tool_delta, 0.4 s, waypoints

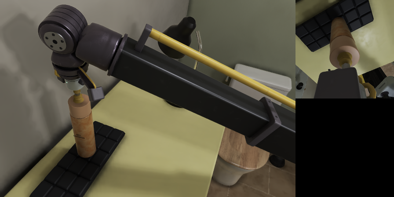R -139 364 424, -2 98 18, 58 -14 81, 0. Camera 1737, 5 63 77, 100 -7 0

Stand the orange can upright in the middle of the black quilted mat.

R494482518500501498500
